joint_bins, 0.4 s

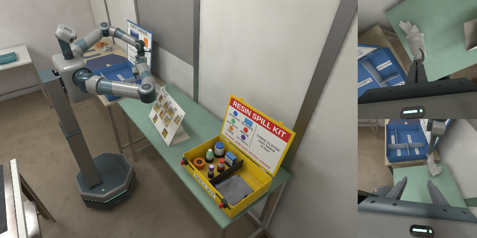R joints 87 58 -80 131 -89 54 4, 514 -112 1209, 22 64 -73, 94 -33 0, 70. L joints 108 23 -118 91 -74 68 40, 659 115 1114, 3 -2 -100, -34 -94 0, 3. Torso joints 854. Base. Camera -177 -1665 2094, 43 65 -63, 81 -58 -4

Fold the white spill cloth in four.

117 131 129 125 130 112 113 140 146 139 137 144 136 138 95 12 129 128 128 128
